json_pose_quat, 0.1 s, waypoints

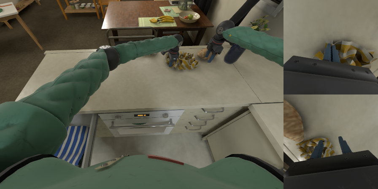R 833 -493 1031, 0 0 -100, -100 -2 0, 50. L 879 -240 929, 0 0 -100, 100 4 0, 3. Base. Head 0 55. Camera 132 -5 1579, 57 0 -82, 0 -100 0
{"right": {"position": [0.833, -0.493, 1.031], "rotation": [0.002, -0.715, 0.699, 0.000], "gripper": 0.050}, "left": {"position": [0.879, -0.240, 0.929], "rotation": [0.001, -0.693, -0.721, -0.001], "gripper": 0.003}, "base": [0.000, 0.000, 0.000], "head": [-0.002, 0.959]}

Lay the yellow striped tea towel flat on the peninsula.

{"right": {"position": [0.833, -0.492, 1.031]}, "left": {"position": [0.879, -0.240, 0.932], "rotation": [0.002, -0.692, -0.722, -0.001], "gripper": 0.002}, "base": [0.000, 0.000, -0.001], "head": [-0.004, 0.955]}
